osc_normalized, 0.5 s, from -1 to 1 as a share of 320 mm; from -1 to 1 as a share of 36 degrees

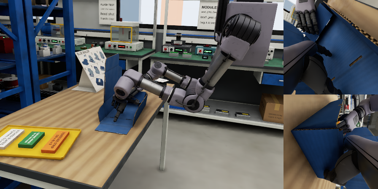R 566 -121 48, 74 5 -67, 2 99 10, 40, tips 15 30 123, 24 89 125, 5 81 126, -13 73 121, -34 73 109. L 562 105 16, 34 0 -94, -8 100 -3, 70, tips 15 11 123, 26 -104 125, 5 -43 75, -11 -40 66, -27 -37 59. Base. Camera 216 1202 498, 19 -93 -30, -98 -21 4

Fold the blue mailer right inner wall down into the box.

[-0.002, -0.007, 0.011, 0.248, -0.010, -0.008, 0.47, 0.000, 0.000, 0.000, 0.000, 0.000, 0.000, 0.000, 0.000, 0.000, 0.000, 0.000, 0.000, 0.000, 0.000, 0.000, 0.000, 0.000, 0.000, 0.000, 0.000, 0.000, -0.14, -0.001, 0.001, -0.003, 0.000, 0.000, 0.000, 0.000, 0.000, 0.000, 0.000, 0.000, 0.000, 0.000, 0.000, 0.000, 0.000, 0.000, 0.000]
